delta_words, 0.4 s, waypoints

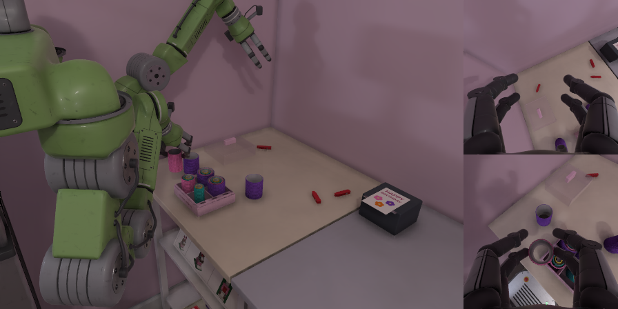R -169 505 979, 11 76 64, 99 0 -17, 39, tips 18 -27 146, 18 27 147, -18 28 147, -18 -28 146. L 95 272 1200, 58 78 22, 18 14 -97, 73, tips 18 44 146, 18 -45 146, -18 -44 146, -18 44 146. Base. Camera 654, 0 47 88, 100 -1 0

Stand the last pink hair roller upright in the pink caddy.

R right 47 near 45 tipaway 0 open 1t500500500i500500500m500496499r500503499 L left 63 down 72 near 26 tipnear 3 ccw 24 tipright 2 open 1t500501500i500500500m500499500r500500500 B500500500
